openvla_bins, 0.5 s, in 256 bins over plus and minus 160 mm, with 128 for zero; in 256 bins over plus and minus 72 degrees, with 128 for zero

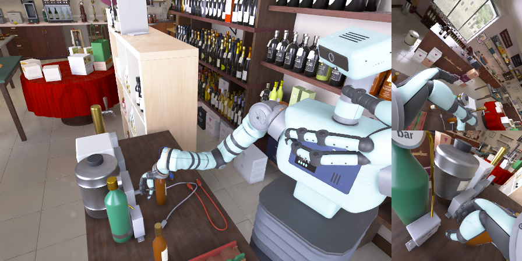R -193 247 922, -18 97 17, -66 -24 71, 25, tips 13 20 104, 18 58 106, 4 58 105. L 155 -21 289, -49 -42 77, 79 -58 19, 81, tips 13 10 103, 18 -89 104, 3 -89 105. Base. Camera 822, 2 -86 -50

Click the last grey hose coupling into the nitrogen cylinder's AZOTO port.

182 182 155 142 101 129 81 128 128 128 128 128 128 128 128 128 128 128 128 128 128 128 255 128 128 128 128 128 128 128 128 128 128 128 128
